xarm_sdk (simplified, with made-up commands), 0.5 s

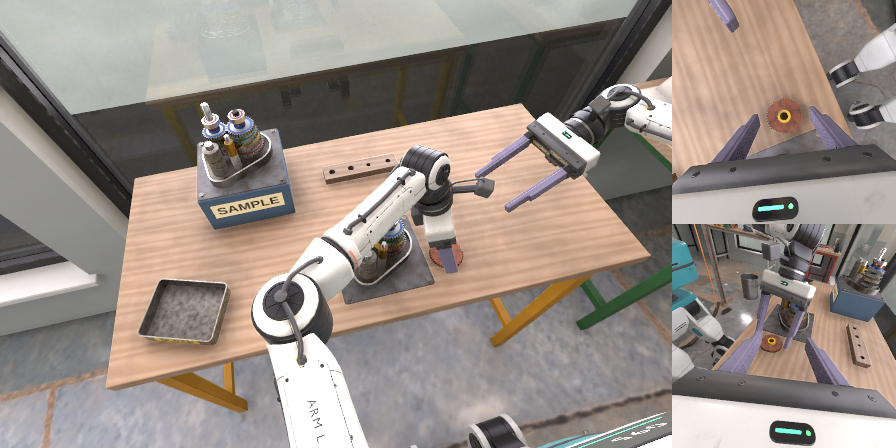R 545 -169 136, -14 89 -44, 99 16 1, 81. L 500 -66 35, -10 -32 -94, -95 31 0, 92. Base. Camera 198 235 684, 55 -12 -83, -27 -96 -5
right.set_servo_cartesian([544.6, -169.3, 135.8, 178.9, -64.0, 100.0])
right.set_gripper_position(535)
left.set_servo_cartesian([499.8, -66.2, 34.9, -179.9, -19.7, -108.1])
left.set_gripper_position(613)
base.move(0.0, 0.0, 0.0)

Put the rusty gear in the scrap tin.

right.set_servo_cartesian([544.6, -169.4, 135.8, 178.9, -64.1, 100.0])
left.set_servo_cartesian([498.4, -71.5, 16.8, -179.7, -20.1, -107.8])
left.set_gripper_position(347)
